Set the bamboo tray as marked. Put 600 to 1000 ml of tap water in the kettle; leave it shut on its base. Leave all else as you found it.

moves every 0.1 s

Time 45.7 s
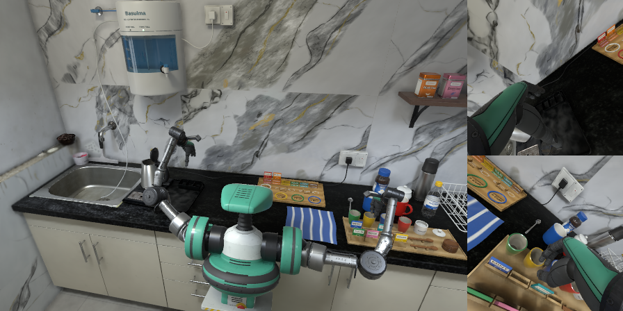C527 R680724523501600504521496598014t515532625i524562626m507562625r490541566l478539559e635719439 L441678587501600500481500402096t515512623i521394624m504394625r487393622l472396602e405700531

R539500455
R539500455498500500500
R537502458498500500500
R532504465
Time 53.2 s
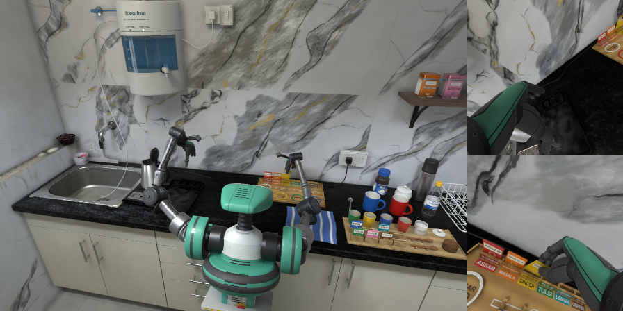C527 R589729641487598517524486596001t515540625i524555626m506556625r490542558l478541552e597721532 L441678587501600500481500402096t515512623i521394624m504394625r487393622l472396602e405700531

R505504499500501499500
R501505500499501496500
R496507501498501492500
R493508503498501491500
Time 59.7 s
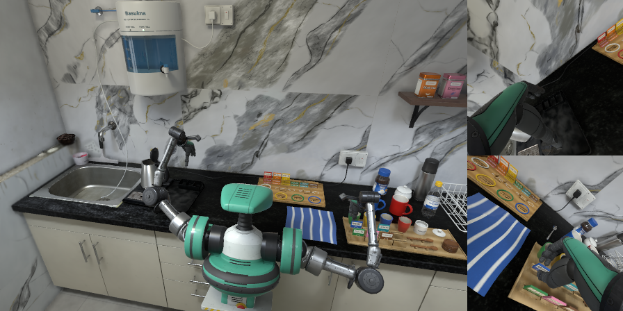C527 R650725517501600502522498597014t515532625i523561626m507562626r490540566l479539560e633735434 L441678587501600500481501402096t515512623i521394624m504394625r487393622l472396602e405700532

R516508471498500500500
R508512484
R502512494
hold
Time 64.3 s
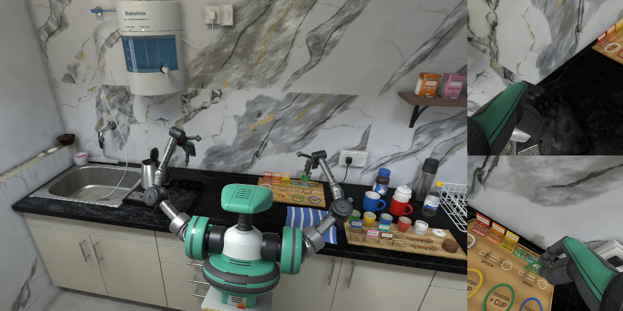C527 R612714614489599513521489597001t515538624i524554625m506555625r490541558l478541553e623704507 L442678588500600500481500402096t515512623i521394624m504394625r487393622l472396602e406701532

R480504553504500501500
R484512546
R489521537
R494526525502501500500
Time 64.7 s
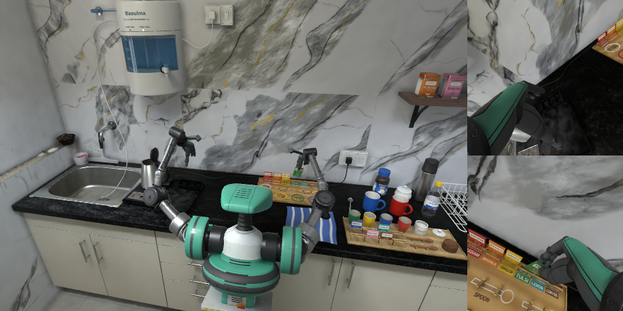C527 R604719633488598516521487597001t515538624i524554625m506555625r490541558l478541553e608705522 L441678588501600500481500402096t515512623i521394624m504394625r487393622l472396602e406701532

R498524514
R501517506t502509498m500496499r500501499
hold
R501501500
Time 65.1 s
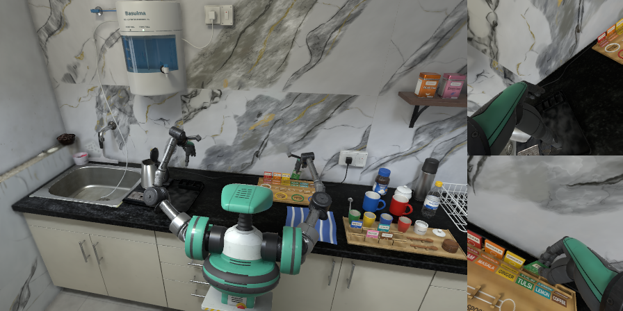C527 R604726637488598517521486597001t515539625i524554626m507555626r490542557l478541553e607709524 L442678587500600500481500402096t515512623i521394624m504394625r487393622l472396602e406701532

R500499500
hold
R500500500
R500502501497501501500
R499503502495502501500
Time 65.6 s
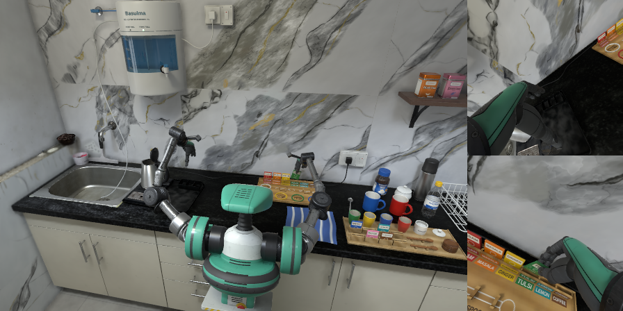C527 R604727637488598516522486597001t515539625i524554626m507555626r490542557l478541553e606709525 L442678587501600500481500402096t515512623i521394624m504394625r487393622l472396602e406701532

R499503502
R499501500499501500500
R501500499
hold
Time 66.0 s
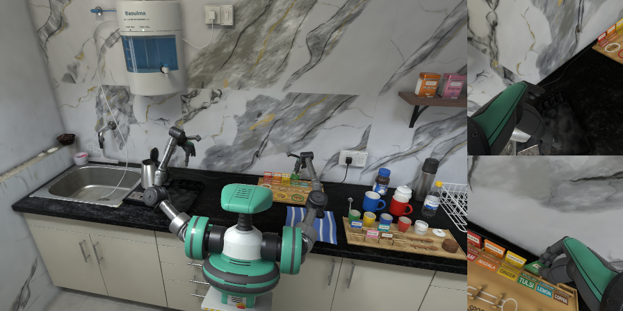C527 R604728638487598513523490597001t515539625i524554626m507555626r490542557l478541553e604708526 L441678587501600500481500402096t515512623i521394624m504394625r487393622l472396602e406701532

hold
R499499500499501498500
R500500500499502497500
R500502500499501497500
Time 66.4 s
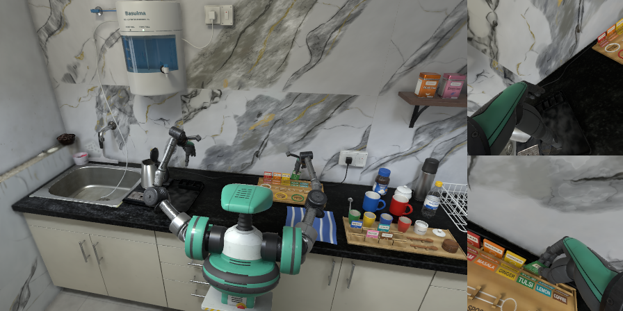C527 R604728638490599513524490596001t515539625i524554626m507555626r490542557l478541553e603708527 L441678587501600500481500402096t515512623i521394624m504394625r487393622l472396602e406701532

R501505500
R503506500
R504505499
R501506500499501496500e499497500
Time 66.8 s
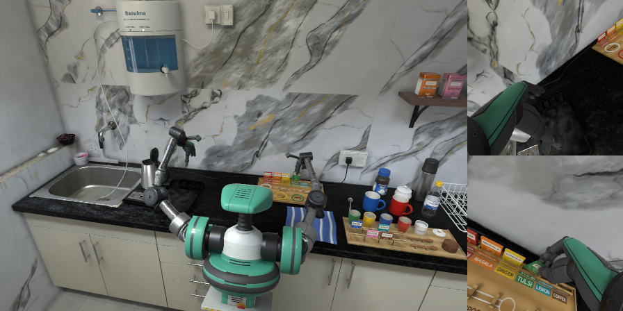C527 R605730638491599512524490596001t515539625i524554626m507555626r490542557l478541553e603709527 L442678588501600500481500402096t515512623i521394624m504394625r487393622l472396602e406701532

R496508501498501492500
R493507504498501491500
R494509505497501493500
R496508506497501494500
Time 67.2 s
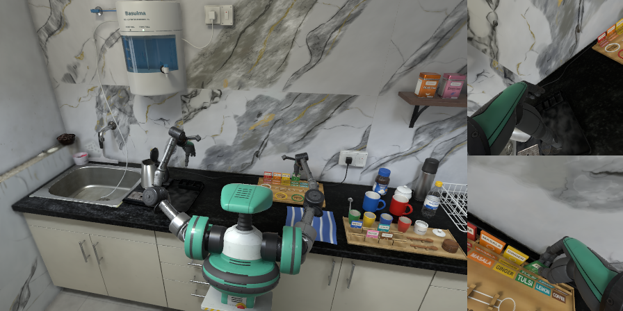C527 R604733639501600509525491596001t515539625i524554626m507555626r490542557l478541553e600708528 L441678587501600500481500402096t515512623i521394624m504394625r487393622l472396602e405700532

R496508504498501495500
hold
R499502500500500499500
hold
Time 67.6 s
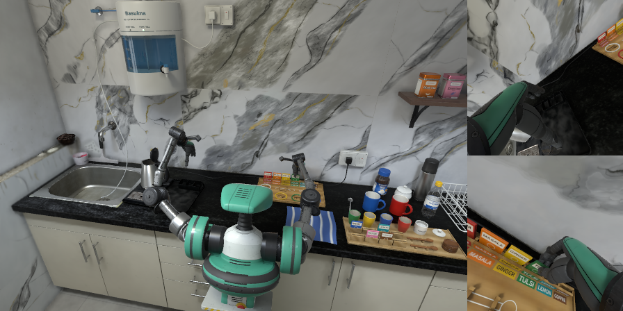C527 R603735640506600507525491596001t515539625i524554626m507555626r490542557l478541553e597708530 L441678587501600500481500402096t515512623i521394624m504394625r487393622l472396602e406700532

R500500500
hold
Rt501504499i499497500m500497499
Rt500499500i500499500m500499500
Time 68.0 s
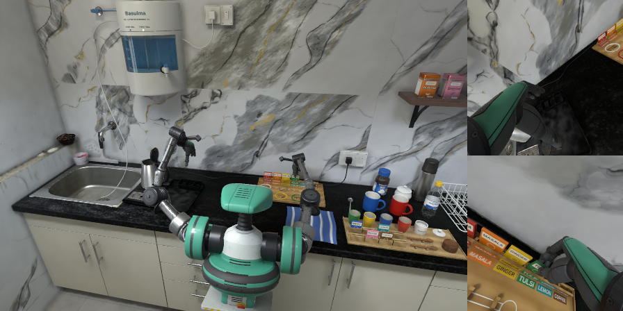C527 R603735640506600507525491596001t515539625i524554626m507555626r490542557l478541553e597708530 L441678587501600500481500402096t515512623i521394624m504394625r487393622l472396602e406700532

Ri500501500m500501500
Rt500499500i500502499m500502500
Rt500499500i500503500m500503500
Rt500497500i500503500m500503500
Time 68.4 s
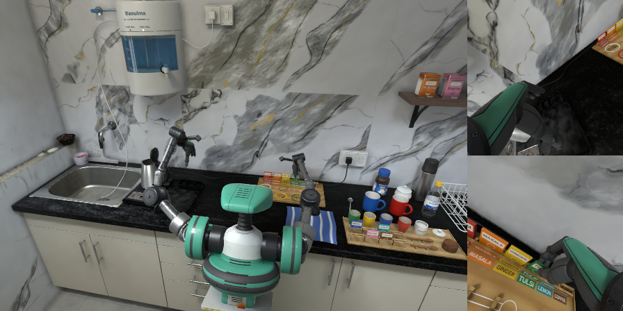C527 R603735640506600507525491596005t515537625i524556626m507557626r490542557l478541553e597708530 L441678587501600500481500402096t515512623i521394624m504394625r487393622l472396602e406700532

Rt500494500i500506500m500506500r500499502l500500502
Rt500496499m500504499r500499504
Ri499503500l501498503
Rl501498503
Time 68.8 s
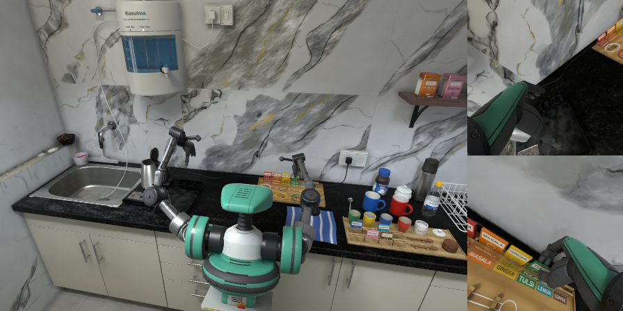C527 R603735640506600507525491596015t515532624i524562626m507562626r490541561l478540555e597708530 L441678587501600500481500402096t515512623i521394624m504394625r487393622l472396602e406700532

Rm499500500r500500502l501499503
Rr500500502
R500494500r500500502l500500502
R500485500r500500502
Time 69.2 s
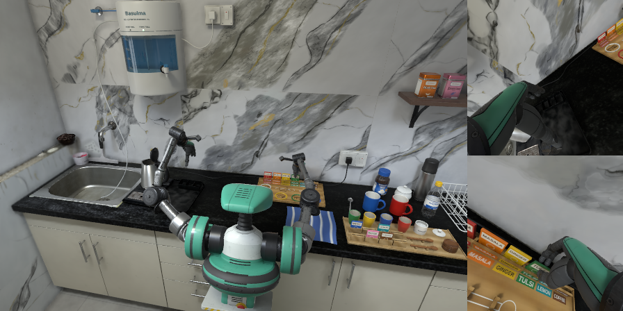C527 R603734640505600507525491596015t515532624i523562626m506562626r490541563l479539558e596708530 L442678587501600500481500402096t515512623i521394624m504394625r487393622l472396602e406700532

R502476496r500500502l500500502
R506470490
R514474481r500499501
R522484469499500501500r500499501
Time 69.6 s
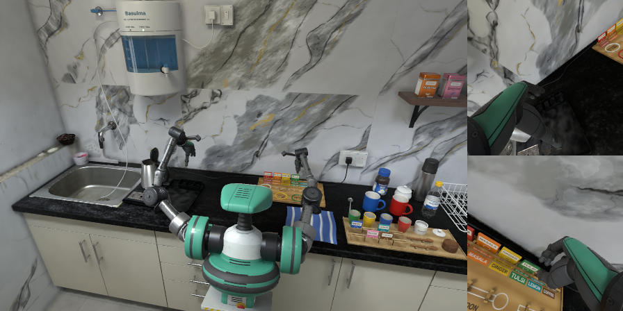C527 R606724635506600508525491596015t515532624i523562626m506562626r490541565l479539560e598704528 L441678587501600500481500402096t515512623i521394624m504394625r487393622l472396602e406700532

R529495460
R533499455499499501500e555501458
R533500453
R533500452
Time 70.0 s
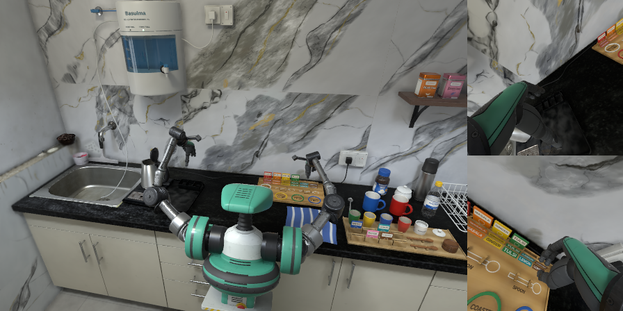C527 R619724617505600507524492597015t515532624i523562626m506562626r490540566l479539560e619704512 L442678587501600500481500402096t515512623i521394624m504394625r487393622l472396602e406701532

R532500452498500501500
R533500452
R533500453498499501500
R534500453
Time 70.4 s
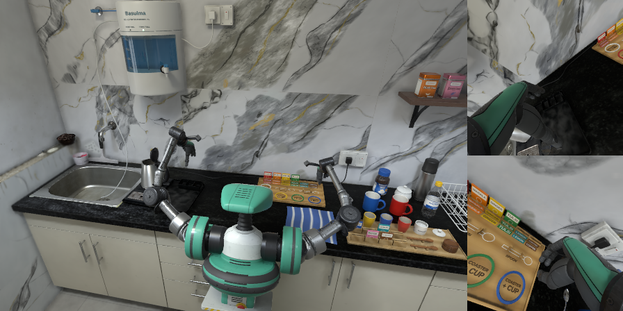C527 R632724599504600505524494597015t515532624i523562626m506562626r490540566l479539560e631708496 L442678587501600500481500402096t515512623i521394624m504394625r487393622l472396602e406701532

R534500453499499501500e518509458
R533500452e516510459
R533500453499500501500e512511462
R533500453498500501500e509511463
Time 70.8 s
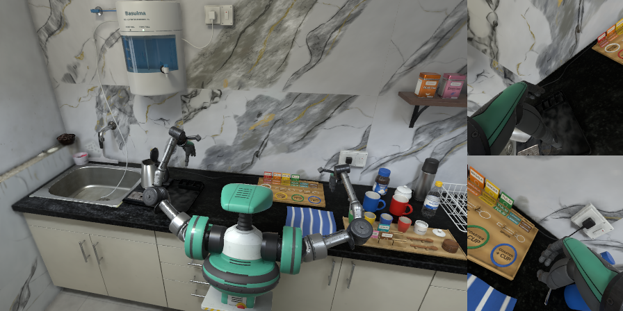C527 R645724580503600505524495597015t515532624i523562626m506562626r490540566l479539560e638713479 L441678587501600500481500402096t515512623i521394624m504394625r487393622l472396602e406700532

R533501453
R533499453499499501500
R533500453
R533500453499499501500
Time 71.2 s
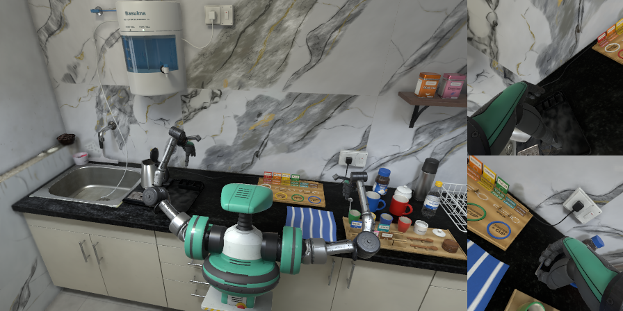C527 R658724561502600504523496597015t515532624i523562626m506562626r490540566l479539560e640718465 L442678587501600500481500402096t515512623i521394624m504394625r487393622l472396602e405700532

R533500453
R533500454498500500500
R533500454498500500500
R532500453
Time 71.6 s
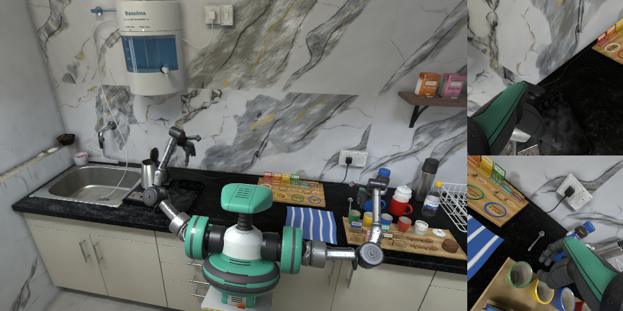C527 R671724542502600502523498597015t515532624i523562626m506562626r490540566l479539560e639722454 L441678587501600500481500402096t515512623i521394624m504394625r487393622l472396602e405700532

R533500453499500501500
R533500453e498508486
R532501455499499501500e498507490
R529503459e499508492
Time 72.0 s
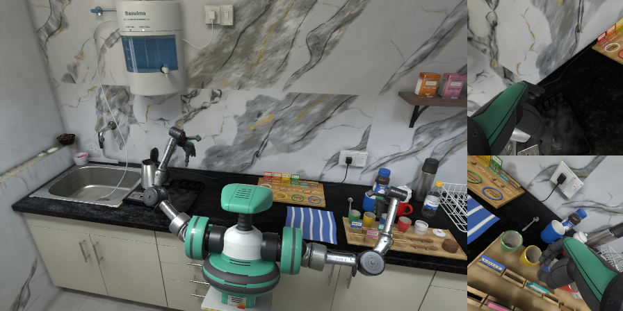C527 R684725524500600502522498598015t515532624i523562626m506562626r490540566l479539560e638726447 L442678587501600500481500402096t515512623i521394624m504394625r487393622l472396602e406701532

R522505468499500500500
R513511480
R506512491499500500500
R502509497
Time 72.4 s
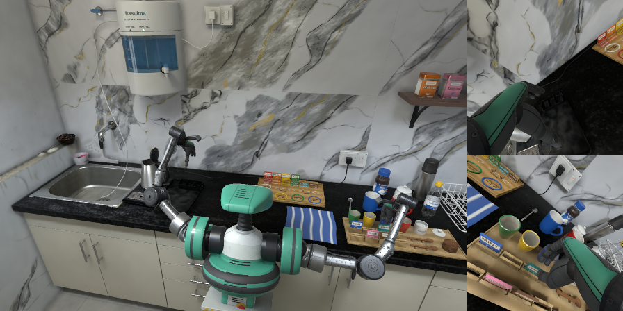C527 R689729517500600501522499598015t515532624i523562626m506562626r490540566l479539560e637728444 L442678587501600500481501402096t515512623i521394624m504394625r487393622l472396602e406701532

R500503500
hold
hold
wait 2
R499507500
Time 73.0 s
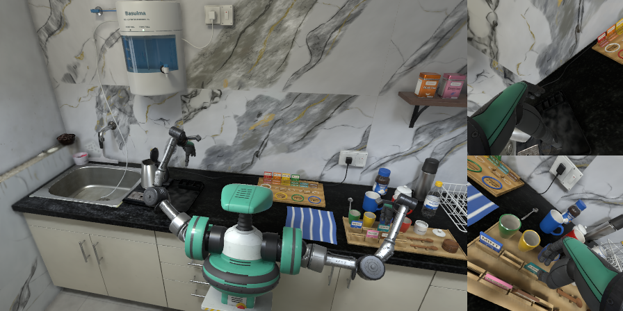C527 R689729517500600500522500598015t515532624i523562626m506562626r490540566l479539560e637728444 L442678587501600500481500402096t515512623i521394624m504394625r487393622l472396602e406701532

R499514499500499500500
R499518499
R500516499
R500510500
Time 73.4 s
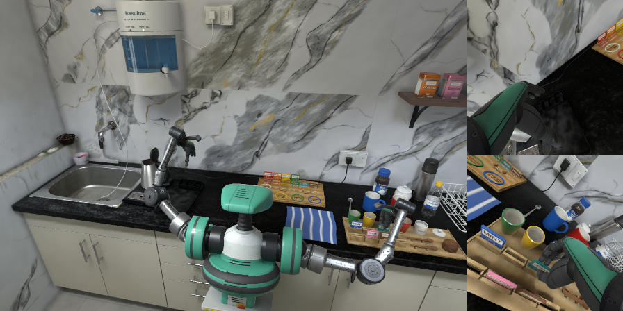C527 R688736517500600500521500598015t515532624i523562626m506562626r490540566l479539560e636730441 L442678587501600500481500402096t515512623i521394624m504394625r487393622l472396602e406701532

hold
R500500500
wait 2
Rt500504501i500494500m500495500
hold
Rt500505500i500493500m500494500
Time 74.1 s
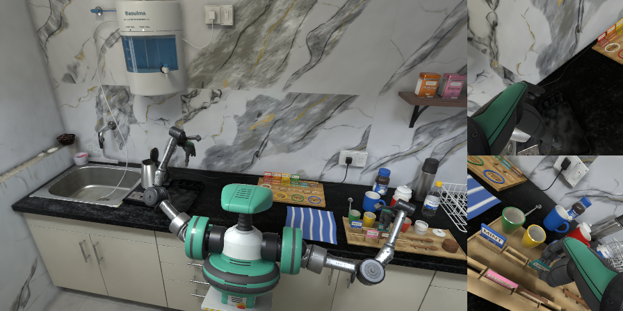C527 R688736517500600500521500598008t515534625i524557626m506559626r490540566l479539560e636730440 L442678587501600500481500402096t515512623i521394624m504394625r487393622l472396602e406701532

Rt500507499i500493499m500494499
Ri500497499m500494499
Rt500501499i500497499m500499499
Rt500505498i499495499m500498499r500500499l500500499
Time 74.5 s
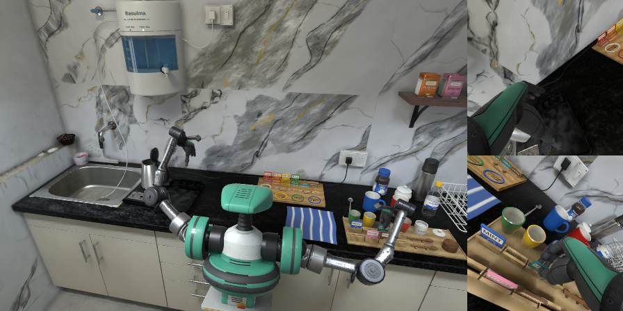C527 R688736517500600500521500598002t515537625i524555626m506555626r490540566l479539560e636730441 L442678587501600500481500402096t515512623i521394624m504394625r487393622l472396602e406701532

Rt501508497i499494498m500497498r500500497l501500497
R500494499
R500485499r500500497l501501497
R499474500r500500497l501500497
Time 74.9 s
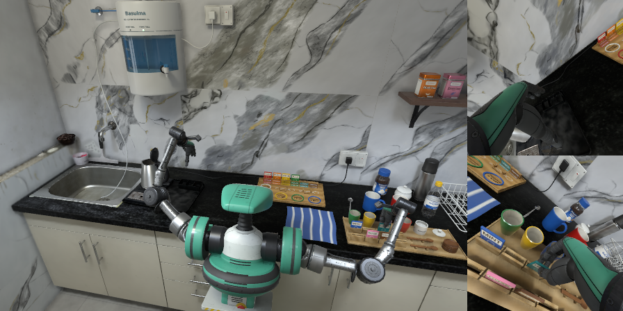C527 R689733517500600500521500598001t515538624i525554626m506555625r490540562l479539556e636729441 L442678587501600500481500402096t515512623i521394624m504394625r487393622l472396602e406701532

R498466501i498495498r500500497l500500498
R497463505r500500497l500500498
R494464510
R488471520501500501500
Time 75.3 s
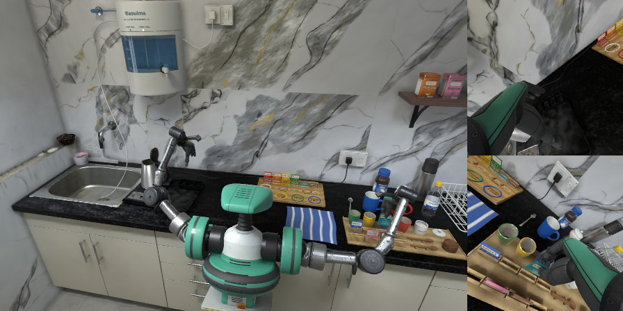C527 R687719519500600501521499598001t515538624i524554626m506555625r491540559l479539554e638724449 L442678587501600500481500402096t515512623i521394624m504394625r487393622l472396602e406701532

R480479532r499501499l500501499
R474488542502500501500
R471494547502500501500
R470498548503500501500r500501499l500501499
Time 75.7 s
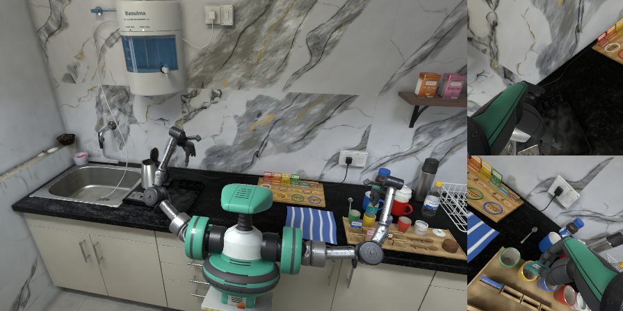C527 R677714536498600503521497598001t515538624i524554626m506555625r490541558l478540553e639721456 L441678587500600500481500402096t515512623i521394624m504394625r487393622l472396602e406701532

R470500549503500502500e501492517
R470500549e500491518
R469499549503499502500e499488521
R469500549e498489523
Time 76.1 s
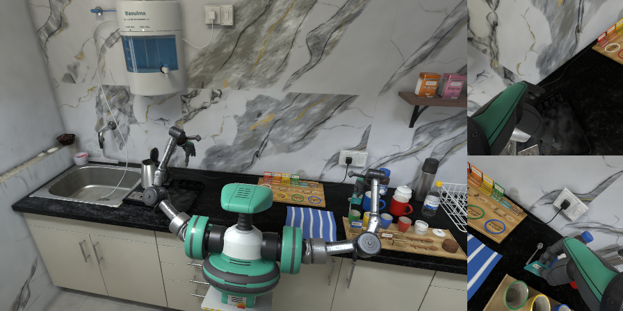C527 R664714556496600506521495598001t515538624i524554626m506555625r490541557l478541552e640717464 L441678587501600500481500402096t515512623i521394624m504394625r487393622l472396602e405700531

R470499549503500501500e497490524
R470500549503500501500
R470499549503500502500
R469499548503500502500
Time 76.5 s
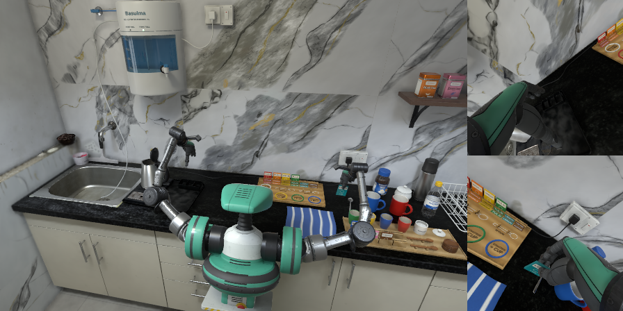C527 R652714576494599509521492598001t515538624i524554626m506555625r490541557l478541552e638713475 L442678588500600500481500402096t515512623i521394624m504394625r487393622l472396602e406701532

R470499548503500502500
R470499548503500501500
R470500549503500501500
R469499549503500501500e484490536
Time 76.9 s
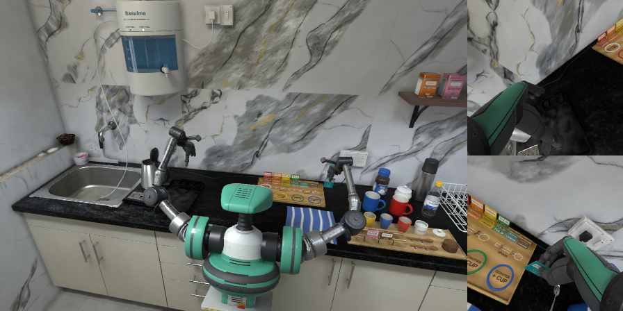C527 R640714595492599513521489597001t515538624i524554626m506555625r490541557l478541552e634709489 L442678587500600500481500402096t515512623i521394624m504394625r487393622l472396602e406700532

R470500549503500501500e481490536
R470499548503500501500e477490537
R470500548503500501500e474493539
R470502549503500502500e470494539
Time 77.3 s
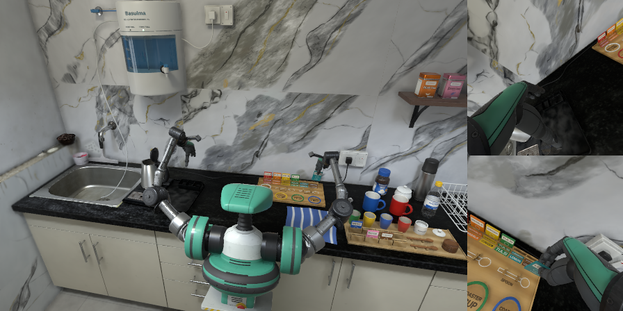C527 R628714615490598516520487597001t515538624i524554626m506555625r490541557l478541552e625705505 L441678587500600500481500402096t515512623i521394624m504394625r487393622l472396602e405701532

R471505549503500501500
R476512542503500501500
R482521533
R491526522
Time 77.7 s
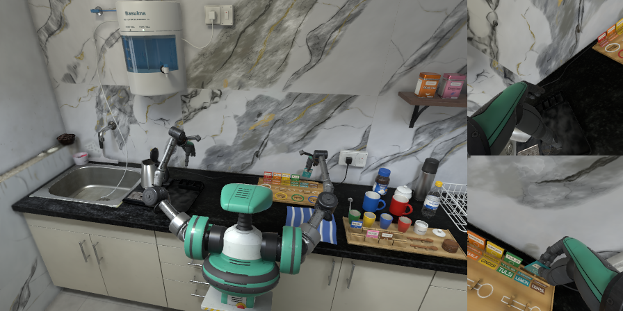C527 R619720631488598518520485597001t515538624i524554626m506555625r490541557l478541552e613705519 L441678587501600500481500402096t515512623i521394624m504394625r487393622l472396602e406700532

R497525514
R500517507
hold
hold
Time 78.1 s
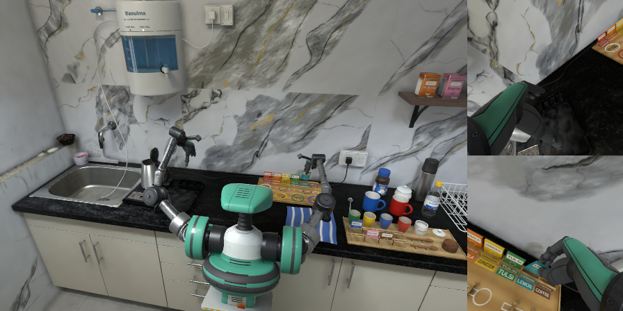C527 R619726634488598518521484597001t515538624i524554626m506555625r490541557l478541552e611709521 L442678587501600500481500402096t515512623i521394624m504394625r487393622l472396602e406700532

R500499499
hold
R500501500500501500500
R500502501498503502500
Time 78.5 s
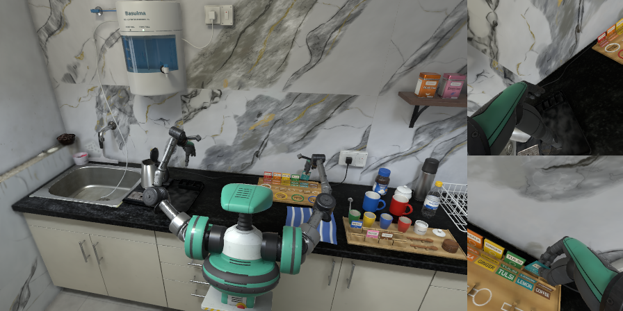C527 R619726634488598519521484596001t515538624i524554626m506555625r490541557l478541552e612709521 L442678587501600500481500402096t515512623i521394624m504394625r487393622l472396602e405700532

R500504502496505503500t502507498r500501500
R499503501497505503500
hold
hold
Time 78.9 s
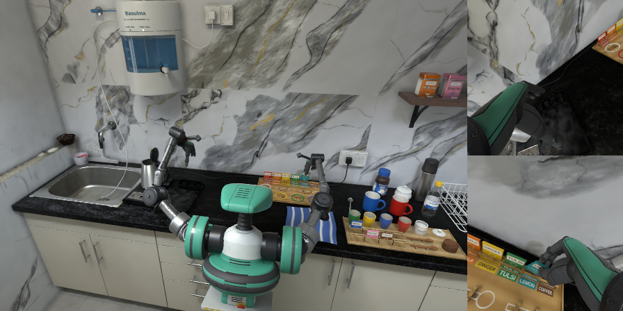C527 R618728634486598516527488596001t515538624i524554626m506555625r490542557l478541552e609708523 L441678588501600500481500402096t515512623i521394624m504394625r487393622l472396602e406700532

hold
R501500500500498500500
R502501501499497499500
R501503501499497500500
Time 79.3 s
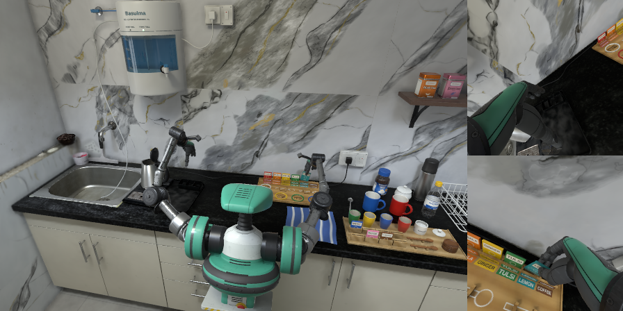C527 R619728634486598515524489596001t515538624i524554626m506555625r490542558l478541552e608708523 L442678587501600500481500402096t515512623i521394624m504394625r487393622l472396602e406700532

R500505500
R503505499
R505505499500500499500
R501505500499501495500
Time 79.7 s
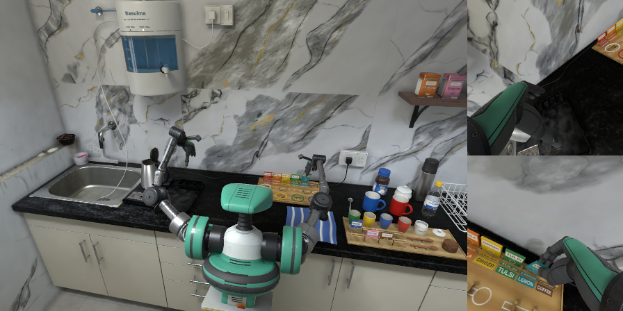C527 R620730634486598515524489597001t515538624i524554626m506555625r490542558l478541552e608709523 L442678587501600500481500402096t515512623i521394624m504394625r487393622l472396602e406700532

R496508502498501492500
R493508504498501491500
R494508505498501493500
R495507506498501494500
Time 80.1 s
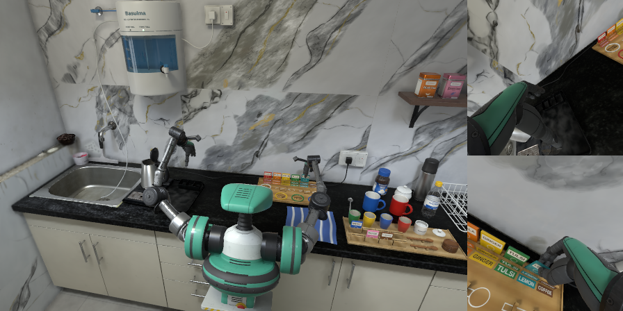C527 R618734636497599512524489596001t515538624i524554626m506555625r490542558l478541552e607709524 L441678587501600500481500402096t515512623i521394624m504394625r487393622l472396602e405700532

R497507505498501495500
R498505503
hold
hold
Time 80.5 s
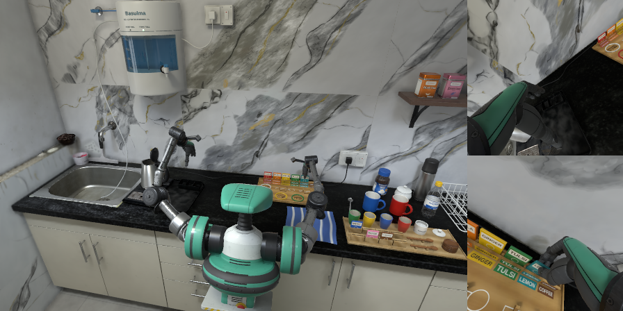C527 R618735637501599510524490596001t515538624i524554626m506555625r490542558l478541552e604710526 L441678587501600500481500402096t515512623i521394624m504394625r487393622l472396602e406700532

hold
Rt501504499i500498499m500498499
Rt500501500i500499500m500499500
Rt500499500i500501500m500501500
Rt500498500i499502500m500502500
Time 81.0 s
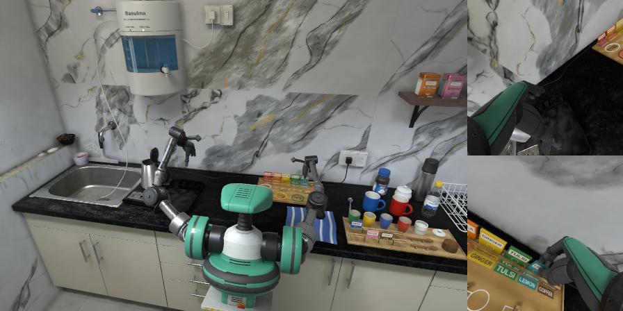C527 R618735637501599510524490597003t515537624i524555626m506555626r490542558l478541552e604710526 L441678587501600500481500402096t515512623i521394624m504394625r487393622l472396602e405700532

Rt500498500i500502500m500503500
Rt500497500i500503500m500503500
Rt500496500i500506500m500505500r500499502l500499502
Rr500497504l501498503
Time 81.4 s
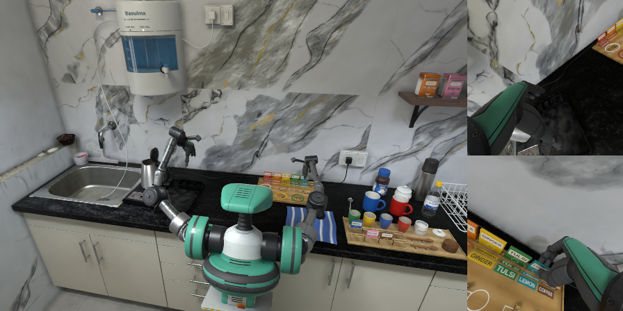C527 R618735637501599510524490596010t515534624i524559626m506560625r490542558l478541553e604710526 L441678587501600500481500402096t515512623i521394624m504394625r487393622l472396602e406700532

Rr500498506l501498503
Rl501498503
R500494499r500501503l500500502
R500485499r500500502l500500502
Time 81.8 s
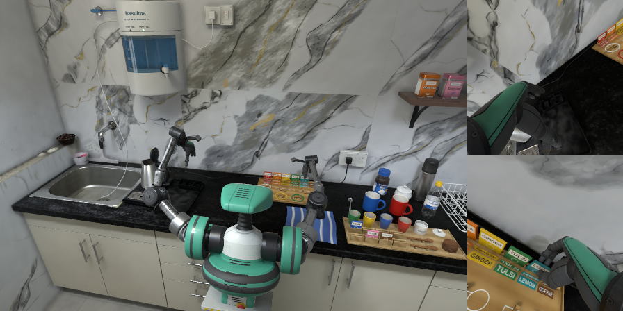C527 R618735637501599510524490596015t515532624i524562626m507562625r490540564l479538557e604710526 L442678587501600500481500402096t515512623i521394624m504394625r487393622l472396602e406700532

R501475495r500500502l500500502
R503469487499500500500
R508473475l500500501e526486478
R512484463l500501501
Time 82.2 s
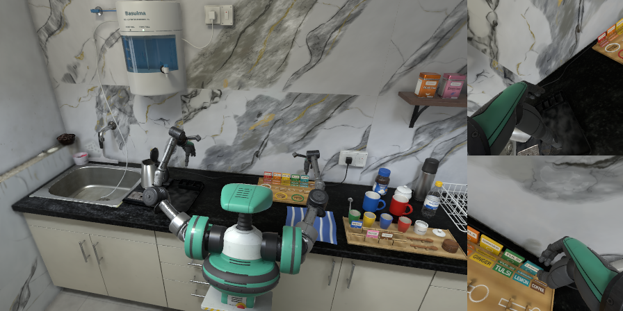C527 R619724632501599510524490597015t515532624i524562626m507562625r490540566l478538559e606705524 L441678588501600500481500402096t515512623i521394624m504394625r487393622l472396602e406700532

R515497454499500501500
R516499448498499501500
R516499444
R516498442
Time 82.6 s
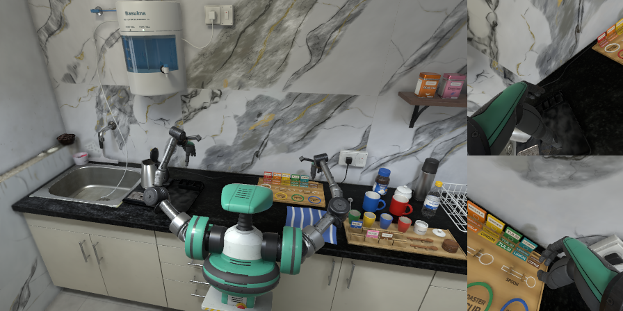C527 R625723613501600509524491597015t515532624i524562626m507562625r490540566l478539560e625706505 L442678587501600500481500402096t515512623i521394624m504394625r487393622l472396602e406701532

R517499442498500501500e530509449
R518499442e524508451
R517499443497499501500
R516501445
